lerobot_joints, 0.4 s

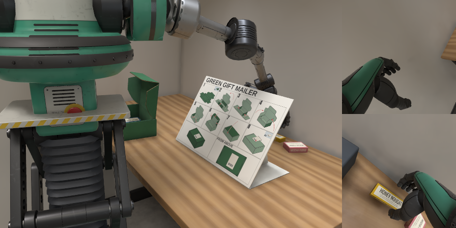R joints -2 77 -31 45 72 -33 50, 229 -809 833, -12 5 -99, 29 -96 -8, 62, tips 15 9 125, 21 85 125, 4 86 126, -12 86 122, -28 88 109. L joints 46 34 -19 116 29 -92 12, 544 220 1219, 33 17 -93, -92 26 -28, 80, tips 15 1 124, 21 -94 125, 4 -94 125, -12 -95 122, -28 -95 107. Torso joints 370. Base. Camera -720 -62 1265, 91 -27 -32, -28 -96 1
{"right_j1.pos": -2.3, "right_j2.pos": 76.7, "right_j3.pos": -30.8, "right_j4.pos": 45.0, "right_j5.pos": 71.6, "right_j6.pos": -33.5, "right_j7.pos": 49.9, "right_grip.pos": 64, "right_thumb_x.pos": 15.0, "right_thumb_y.pos": 8.7, "right_thumb_z.pos": 124.6, "right_index_x.pos": 20.8, "right_index_y.pos": 84.7, "right_index_z.pos": 125.3, "right_middle_x.pos": 4.1, "right_middle_y.pos": 86.0, "right_middle_z.pos": 125.6, "right_ring_x.pos": -12.1, "right_ring_y.pos": 86.0, "right_ring_z.pos": 121.6, "right_little_x.pos": -27.9, "right_little_y.pos": 88.1, "right_little_z.pos": 109.2, "left_j1.pos": 46.5, "left_j2.pos": 34.5, "left_j3.pos": -18.9, "left_j4.pos": 116.2, "left_j5.pos": 29.4, "left_j6.pos": -92.4, "left_j7.pos": 11.7, "left_grip.pos": 83, "left_thumb_x.pos": 14.9, "left_thumb_y.pos": 0.7, "left_thumb_z.pos": 124.3, "left_index_x.pos": 21.4, "left_index_y.pos": -93.9, "left_index_z.pos": 125.3, "left_middle_x.pos": 3.8, "left_middle_y.pos": -94.4, "left_middle_z.pos": 125.4, "left_ring_x.pos": -12.4, "left_ring_y.pos": -95.0, "left_ring_z.pos": 121.6, "left_little_x.pos": -27.7, "left_little_y.pos": -95.3, "left_little_z.pos": 106.9, "t1.pos": 370.0, "forward.pos": 0.0, "left.pos": 0.0, "turn_left.pos": 0.0}

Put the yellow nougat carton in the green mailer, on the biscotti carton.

{"right_j1.pos": 1.4, "right_j2.pos": 72.9, "right_j3.pos": -30.7, "right_j4.pos": 40.6, "right_j5.pos": 69.5, "right_j6.pos": -33.5, "right_j7.pos": 46.9, "right_grip.pos": 59, "right_thumb_x.pos": 15.0, "right_thumb_y.pos": 11.7, "right_thumb_z.pos": 124.5, "right_index_x.pos": 20.8, "right_index_y.pos": 81.2, "right_index_z.pos": 125.3, "right_middle_x.pos": 4.1, "right_middle_y.pos": 82.5, "right_middle_z.pos": 125.6, "right_ring_x.pos": -12.1, "right_ring_y.pos": 82.5, "right_ring_z.pos": 121.6, "right_little_x.pos": -27.9, "right_little_y.pos": 84.6, "right_little_z.pos": 109.2, "left_j1.pos": 46.6, "left_j2.pos": 34.4, "left_j3.pos": -19.0, "left_j4.pos": 116.1, "left_j5.pos": 29.4, "left_j6.pos": -92.4, "left_j7.pos": 11.7, "left_grip.pos": 83, "left_thumb_x.pos": 14.8, "left_thumb_y.pos": 0.7, "left_thumb_z.pos": 124.2, "left_index_x.pos": 21.4, "left_index_y.pos": -94.0, "left_index_z.pos": 125.3, "left_middle_x.pos": 3.9, "left_middle_y.pos": -94.8, "left_middle_z.pos": 125.3, "left_ring_x.pos": -12.4, "left_ring_y.pos": -94.4, "left_ring_z.pos": 121.5, "left_little_x.pos": -27.6, "left_little_y.pos": -94.9, "left_little_z.pos": 107.3, "t1.pos": 370.1, "forward.pos": 0.0, "left.pos": -0.1, "turn_left.pos": 0.0}
